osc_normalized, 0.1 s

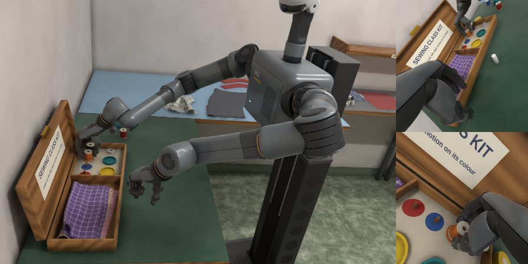R 711 -204 849, 1 0 -100, 98 -18 1, 26, tips 16 24 123, 25 67 125, 6 66 124, -14 43 56. L 553 184 937, 1 1 -100, -65 76 0, 40, tips 17 -19 124, 26 -75 125, 6 -75 125, -13 -40 67. Camera 715 984 1625, -31 -82 -48, -95 29 12

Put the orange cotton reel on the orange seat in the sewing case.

[0.000, 0.000, 0.000, 0.000, 0.000, 0.000, 0.25, 0.000, -0.006, 0.000, 0.003, 0.012, 0.000, 0.000, 0.015, 0.000, 0.000, -0.003, 0.016, 0.000, 0.000, 0.000, 0.000, 0.000, 0.000, 0.17, 0.000, 0.000, 0.000, 0.000, 0.000, 0.000, 0.000, 0.000, 0.000, 0.000, 0.000, 0.000]
